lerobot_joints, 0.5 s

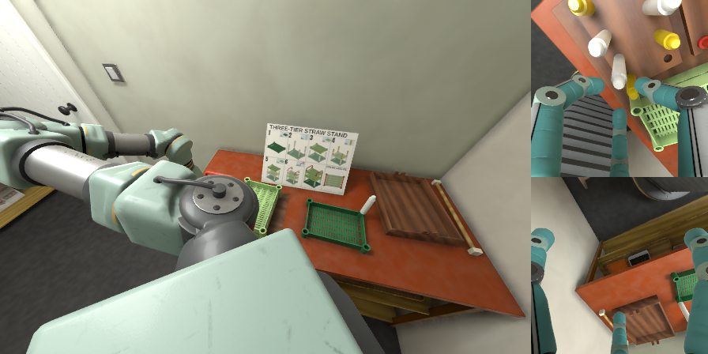R joints 92 35 -78 115 -127 126 126, 429 -140 321, 0 0 -100, 0 100 0, 142, tips 0 -82 147, 71 41 147, -71 41 147. L joints 78 146 -111 124 -117 72 11, -25 563 161, 0 0 -100, 61 79 0, 39, tips 0 28 147, 24 -14 146, -24 -14 146. Torso joints 440. Base. Head 67 46. Camera 53 76 697, 27 65 -71, 92 -38 0
{"right_j1.pos": 92.1, "right_j2.pos": 35.4, "right_j3.pos": -78.4, "right_j4.pos": 115.2, "right_j5.pos": -127.2, "right_j6.pos": 125.7, "right_j7.pos": 126.3, "right_grip.pos": 100, "right_thumb_x.pos": 0.0, "right_thumb_y.pos": -81.8, "right_thumb_z.pos": 146.7, "right_index_x.pos": 70.7, "right_index_y.pos": 40.8, "right_index_z.pos": 146.7, "right_middle_x.pos": -70.7, "right_middle_y.pos": 40.8, "right_middle_z.pos": 146.7, "left_j1.pos": 77.8, "left_j2.pos": 145.7, "left_j3.pos": -110.9, "left_j4.pos": 124.2, "left_j5.pos": -117.4, "left_j6.pos": 72.1, "left_j7.pos": 10.6, "left_grip.pos": 27, "left_thumb_x.pos": 0.0, "left_thumb_y.pos": 27.6, "left_thumb_z.pos": 146.7, "left_index_x.pos": 23.6, "left_index_y.pos": -13.6, "left_index_z.pos": 146.2, "left_middle_x.pos": -24.0, "left_middle_y.pos": -13.5, "left_middle_z.pos": 146.2, "t1.pos": 440.1, "forward.pos": 0.0, "left.pos": 0.0, "turn_left.pos": 0.0, "pan.pos": 67.5, "tilt.pos": 45.5}

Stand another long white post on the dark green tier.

{"right_j1.pos": 91.9, "right_j2.pos": 35.5, "right_j3.pos": -78.4, "right_j4.pos": 115.3, "right_j5.pos": -127.3, "right_j6.pos": 125.6, "right_j7.pos": 126.4, "right_grip.pos": 100, "right_thumb_x.pos": 0.0, "right_thumb_y.pos": -81.8, "right_thumb_z.pos": 146.7, "right_index_x.pos": 70.7, "right_index_y.pos": 40.8, "right_index_z.pos": 146.8, "right_middle_x.pos": -70.7, "right_middle_y.pos": 40.8, "right_middle_z.pos": 146.8, "left_j1.pos": 76.9, "left_j2.pos": 139.4, "left_j3.pos": -123.0, "left_j4.pos": 120.5, "left_j5.pos": -119.2, "left_j6.pos": 57.7, "left_j7.pos": 20.4, "left_grip.pos": 28, "left_thumb_x.pos": 0.0, "left_thumb_y.pos": 27.7, "left_thumb_z.pos": 146.7, "left_index_x.pos": 23.9, "left_index_y.pos": -13.7, "left_index_z.pos": 146.0, "left_middle_x.pos": -24.1, "left_middle_y.pos": -13.5, "left_middle_z.pos": 146.1, "t1.pos": 441.4, "forward.pos": 0.0, "left.pos": 0.0, "turn_left.pos": 0.0, "pan.pos": 67.3, "tilt.pos": 45.5}
